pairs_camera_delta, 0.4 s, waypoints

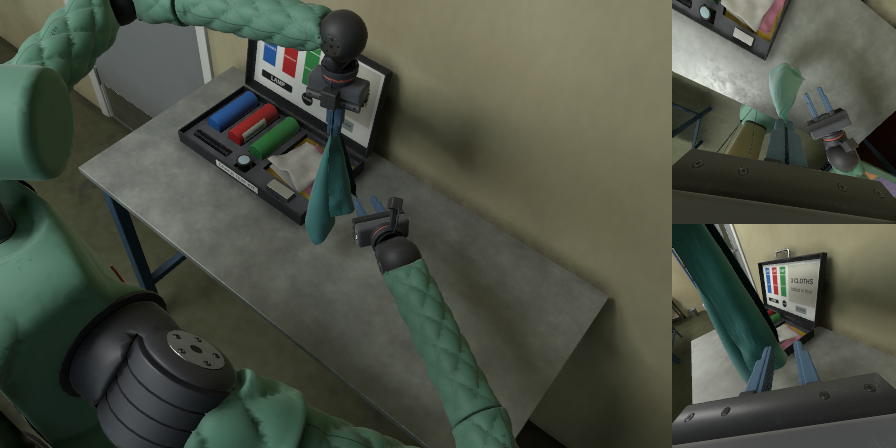R 66 -46 1397, -28 -57 77, 96 -20 20, 28. L -3 -191 1259, -7 67 74, 91 36 -23, 2. Base. Camera 1317, 3 -61 -79

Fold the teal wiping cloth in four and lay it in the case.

R: position x=-13 y=-24 z=+29 rotation rx=-0.2 ry=+0.8 rz=+1.3 | L: position x=+0 y=+0 z=+1 grip=+2 | base forward=+0 left=+0 turn_left=+0.0
